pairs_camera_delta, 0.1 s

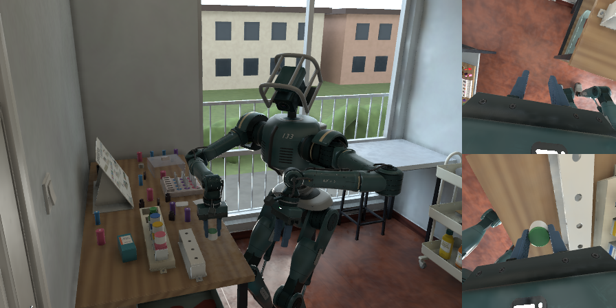R -71 306 1473, -1 95 30, -97 7 -24, 37. L 161 279 1233, -17 98 11, -39 -17 91, 40. Base. Camera 853, 1 -95 -32

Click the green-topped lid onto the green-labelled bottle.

R: position x=-30 y=-47 z=+6 rotation rx=+0.4 ry=+4.4 rz=+1.2 grip=-12 | L: position x=+0 y=+0 z=+0 | base forward=+0 left=+0 turn_left=+0.0
